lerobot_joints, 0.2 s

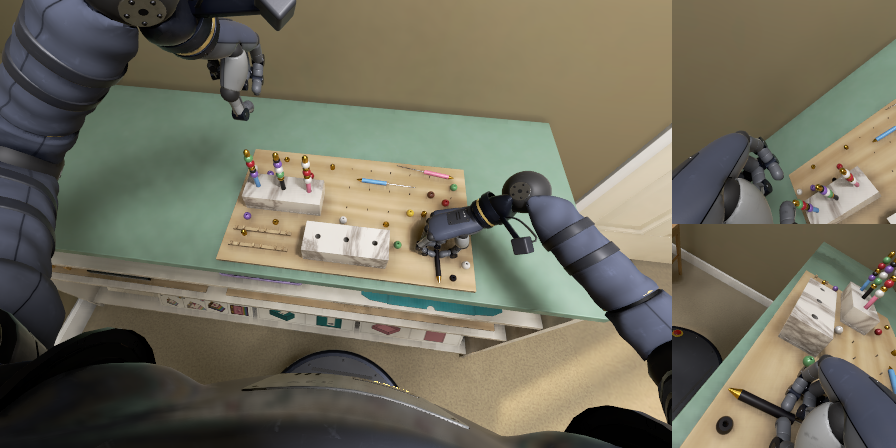R joints 28 42 -42 96 85 -79 -55, 415 -169 4, -19 0 -98, 0 100 0, 0, tips 18 35 105, 19 56 107, 6 43 72, -10 40 64, -21 39 58. L joints 68 43 -40 130 59 -115 62, 459 180 328, 0 0 -100, -100 0 0, 12, tips 17 -27 107, 18 -66 107, 6 -43 75, -10 -40 66, -21 -39 60. Torso joints 717. Base. Head 8 60. Camera 116 9 611, 50 7 -86, 14 -99 0
{"right_j1.pos": 28.1, "right_j2.pos": 41.9, "right_j3.pos": -42.2, "right_j4.pos": 96.0, "right_j5.pos": 85.2, "right_j6.pos": -78.7, "right_j7.pos": -55.4, "right_grip.pos": 0, "right_thumb_x.pos": 17.5, "right_thumb_y.pos": 34.9, "right_thumb_z.pos": 105.3, "right_index_x.pos": 18.7, "right_index_y.pos": 56.0, "right_index_z.pos": 107.1, "right_middle_x.pos": 6.3, "right_middle_y.pos": 43.2, "right_middle_z.pos": 72.2, "right_ring_x.pos": -9.7, "right_ring_y.pos": 40.3, "right_ring_z.pos": 64.3, "right_little_x.pos": -21.1, "right_little_y.pos": 39.1, "right_little_z.pos": 58.2, "left_j1.pos": 67.8, "left_j2.pos": 42.6, "left_j3.pos": -40.2, "left_j4.pos": 130.4, "left_j5.pos": 58.7, "left_j6.pos": -115.0, "left_j7.pos": 62.0, "left_grip.pos": 13, "left_thumb_x.pos": 17.1, "left_thumb_y.pos": -27.5, "left_thumb_z.pos": 106.7, "left_index_x.pos": 17.6, "left_index_y.pos": -66.5, "left_index_z.pos": 107.4, "left_middle_x.pos": 6.3, "left_middle_y.pos": -43.3, "left_middle_z.pos": 74.5, "left_ring_x.pos": -10.2, "left_ring_y.pos": -40.1, "left_ring_z.pos": 66.5, "left_little_x.pos": -21.0, "left_little_y.pos": -39.2, "left_little_z.pos": 60.0, "t1.pos": 716.6, "forward.pos": 0.0, "left.pos": 0.0, "turn_left.pos": 0.0, "pan.pos": 8.2, "tilt.pos": 59.8}

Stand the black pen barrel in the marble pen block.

{"right_j1.pos": 28.1, "right_j2.pos": 41.9, "right_j3.pos": -42.2, "right_j4.pos": 96.0, "right_j5.pos": 85.2, "right_j6.pos": -78.7, "right_j7.pos": -55.4, "right_grip.pos": 0, "right_thumb_x.pos": 18.6, "right_thumb_y.pos": 42.8, "right_thumb_z.pos": 101.7, "right_index_x.pos": 20.4, "right_index_y.pos": 49.1, "right_index_z.pos": 102.9, "right_middle_x.pos": 6.3, "right_middle_y.pos": 43.2, "right_middle_z.pos": 69.4, "right_ring_x.pos": -9.7, "right_ring_y.pos": 40.3, "right_ring_z.pos": 61.4, "right_little_x.pos": -20.3, "right_little_y.pos": 39.8, "right_little_z.pos": 55.9, "left_j1.pos": 67.9, "left_j2.pos": 42.6, "left_j3.pos": -40.2, "left_j4.pos": 130.4, "left_j5.pos": 58.7, "left_j6.pos": -115.0, "left_j7.pos": 62.0, "left_grip.pos": 13, "left_thumb_x.pos": 17.0, "left_thumb_y.pos": -28.2, "left_thumb_z.pos": 106.3, "left_index_x.pos": 17.2, "left_index_y.pos": -66.6, "left_index_z.pos": 107.8, "left_middle_x.pos": 6.3, "left_middle_y.pos": -43.4, "left_middle_z.pos": 74.6, "left_ring_x.pos": -10.4, "left_ring_y.pos": -40.1, "left_ring_z.pos": 65.8, "left_little_x.pos": -21.3, "left_little_y.pos": -39.3, "left_little_z.pos": 60.3, "t1.pos": 716.6, "forward.pos": 0.0, "left.pos": 0.0, "turn_left.pos": 0.0, "pan.pos": 8.2, "tilt.pos": 59.8}
